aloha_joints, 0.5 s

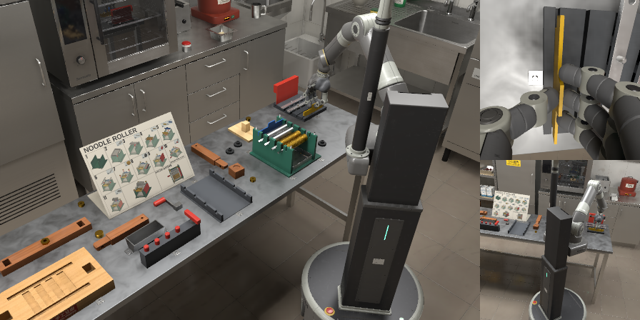R joints -30 44 -5 92 1 42 -44, 620 301 921, 10 12 -99, 62 77 15, 0, tips 0 -13 175, 30 7 176, 0 10 178, -30 7 176. Torso joints 815. Base. Camera -1558 430 2115, 80 10 -59, 13 -99 1
[-0.528, 0.770, -0.085, 1.610, 0.012, 0.737, -0.765, 0.00, 0.000, -0.013, 0.175, 0.030, 0.007, 0.176, 0.000, 0.010, 0.178, -0.030, 0.007, 0.176, 0.815, 0.000, 0.000, 0.000]

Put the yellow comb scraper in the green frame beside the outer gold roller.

[-0.531, 0.744, -0.089, 1.610, -0.003, 0.768, -0.767, 0.00, 0.000, -0.005, 0.172, 0.030, 0.006, 0.176, 0.000, 0.002, 0.175, -0.030, 0.006, 0.176, 0.815, 0.000, 0.000, 0.000]
